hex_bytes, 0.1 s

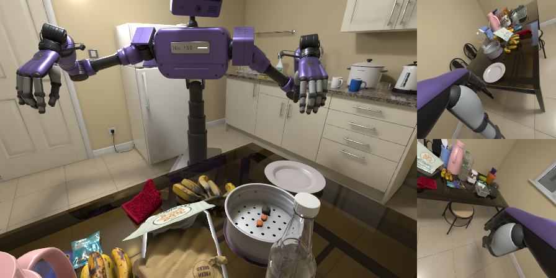R -749 250 958, 0 100 0, -16 0 -99, 23, tips 32 96 206, 38 160 224, 7 131 220, -22 128 215, -56 157 191. L 494 289 1072, 0 100 0, 16 0 99, 168, tips 26 18 216, 37 -182 218, 7 -183 219, -22 -184 213, -49 -181 180. Camera 1272, 0 42 91, 100 0 0

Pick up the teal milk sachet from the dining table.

7FA7F77F4800800800F9D8088147ED80080D7FE8027F27FE8067DE7ED800800800800800800800800800000800800800800800800800800800800800800800800800
